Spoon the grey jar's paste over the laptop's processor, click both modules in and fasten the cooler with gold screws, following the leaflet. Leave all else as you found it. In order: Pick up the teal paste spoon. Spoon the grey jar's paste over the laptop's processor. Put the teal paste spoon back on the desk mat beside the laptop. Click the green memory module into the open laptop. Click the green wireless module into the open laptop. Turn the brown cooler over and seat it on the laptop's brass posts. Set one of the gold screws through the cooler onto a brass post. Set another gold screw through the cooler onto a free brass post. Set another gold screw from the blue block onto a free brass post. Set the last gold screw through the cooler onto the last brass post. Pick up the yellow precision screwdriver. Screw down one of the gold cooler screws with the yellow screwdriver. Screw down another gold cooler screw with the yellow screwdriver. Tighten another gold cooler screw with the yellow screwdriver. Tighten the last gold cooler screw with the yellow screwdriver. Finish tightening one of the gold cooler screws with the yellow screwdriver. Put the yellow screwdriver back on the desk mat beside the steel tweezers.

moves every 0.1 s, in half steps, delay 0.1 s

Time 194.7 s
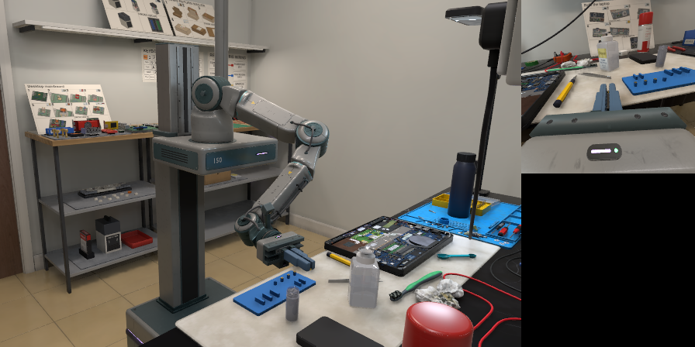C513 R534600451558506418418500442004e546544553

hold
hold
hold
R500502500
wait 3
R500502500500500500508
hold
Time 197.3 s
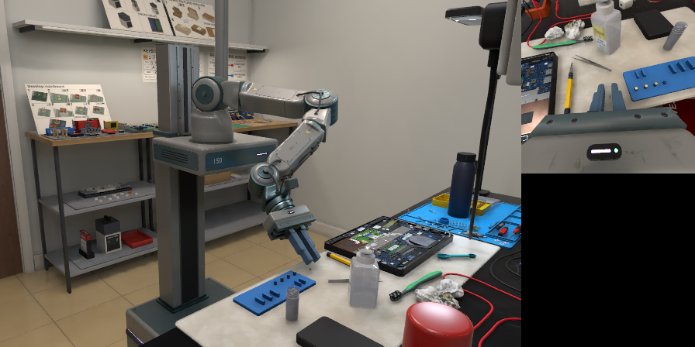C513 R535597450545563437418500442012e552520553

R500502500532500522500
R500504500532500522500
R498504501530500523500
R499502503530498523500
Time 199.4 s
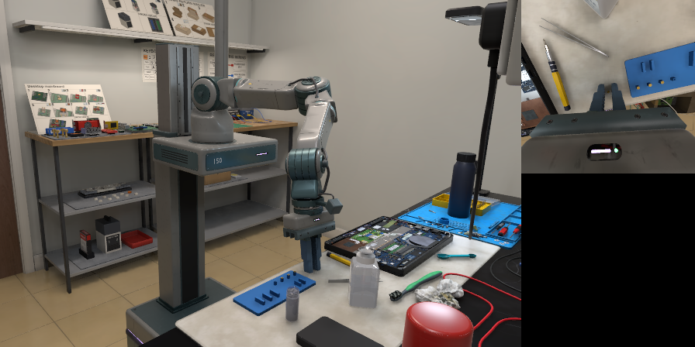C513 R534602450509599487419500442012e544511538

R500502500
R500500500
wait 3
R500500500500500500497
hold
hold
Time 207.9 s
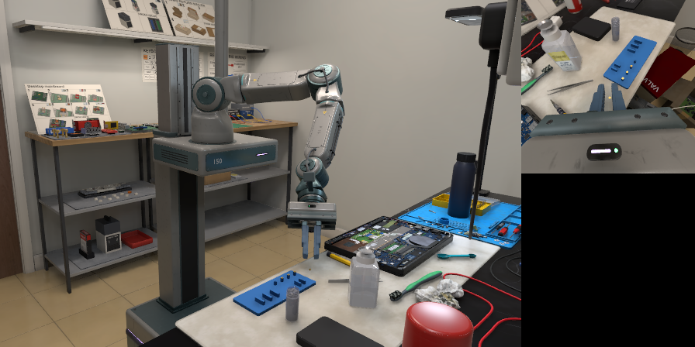C513 R533594449487561422401500517012e555501561

R499504498529518490500
R499504498531518488500
R502504499531518488500
R499502498531518488500
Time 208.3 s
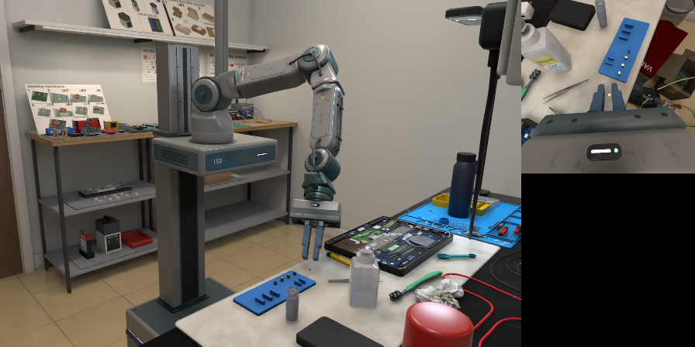C513 R532595449481577439405501532012e546487548

R498504501533518487500
R500504500531516488500e441478439
R500504500526514489500
R501506502520512491500
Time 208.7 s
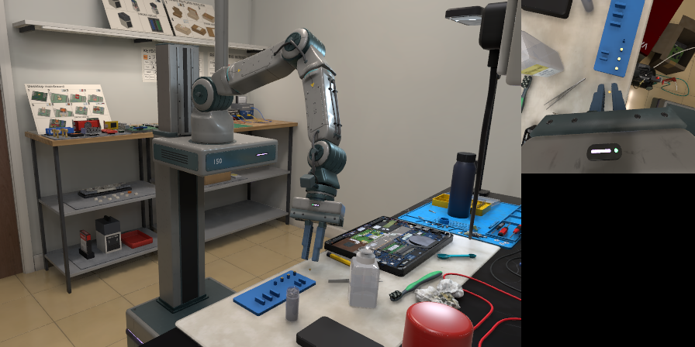C513 R532596449481590461410501544012e533480534

R500512500511506495500
R499520498
R500518500502500499500
hold
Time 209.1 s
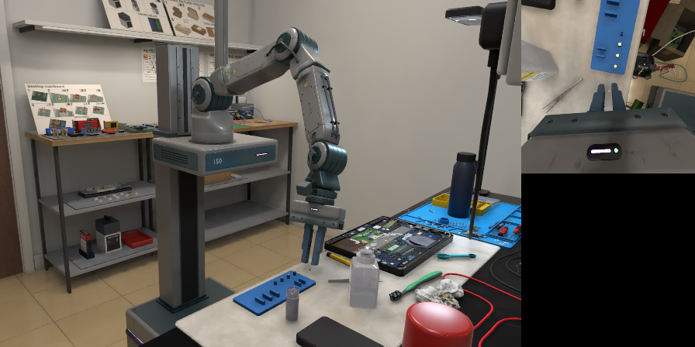C513 R532598449483594470413500549012e529481528

hold
hold
R500502500
R498504501
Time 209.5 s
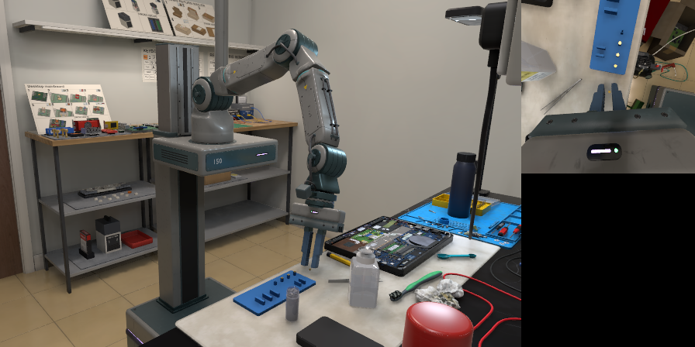C513 R532599450483594471413500549012e528481528

R498506504
R498506504
hold
hold
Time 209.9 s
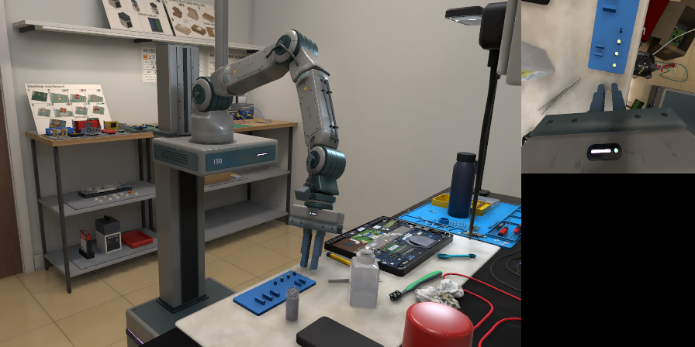C513 R532601450483594471413500549012e529482528

hold
R502502499
hold
R500502500
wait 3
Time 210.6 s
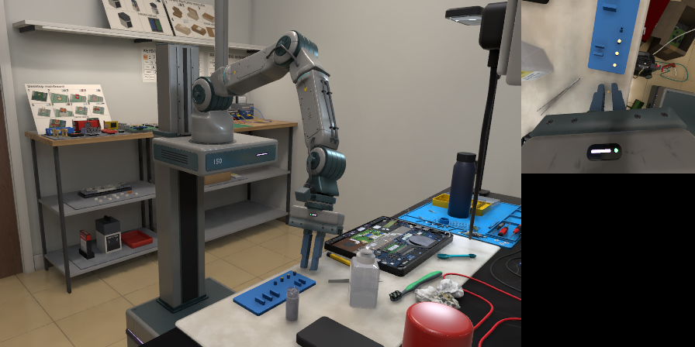C513 R532601450483594471413500549012e529482527

R500502500
R500506500e505510504
R500510500e505514504
Re504510502
hold
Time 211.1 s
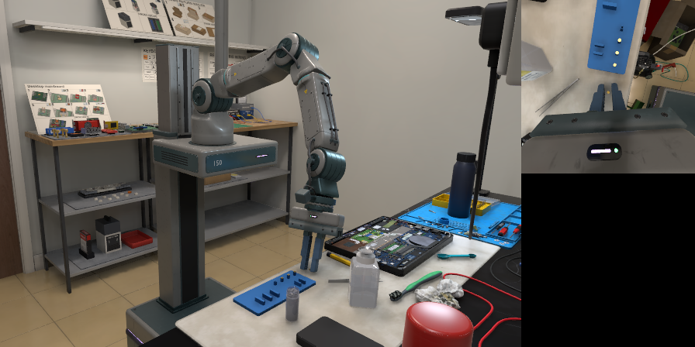C513 R532602450483594471413500549012e529484528

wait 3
R500500500
R500498500e499496498
Re499496498
R500498500
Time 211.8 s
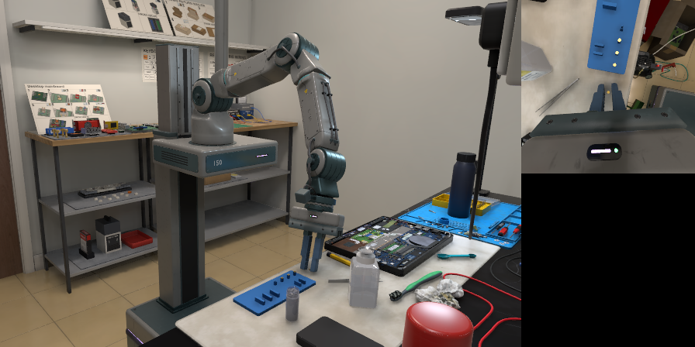C513 R532602450483594471413500549012e529484528

hold
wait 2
R500498500
hold
R500498500
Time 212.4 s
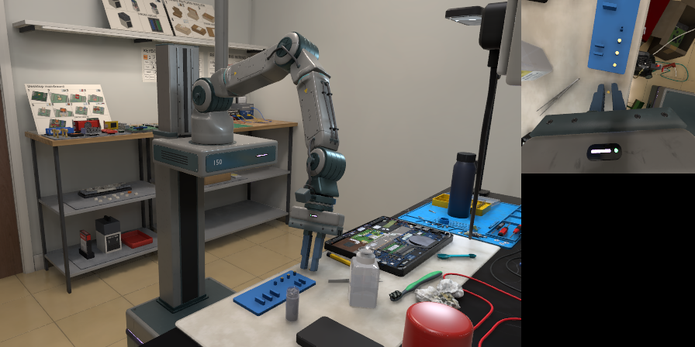C513 R532602450483594471413500549012e529483528

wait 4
R500502500
hold
hold
hold
R500500500500500500497
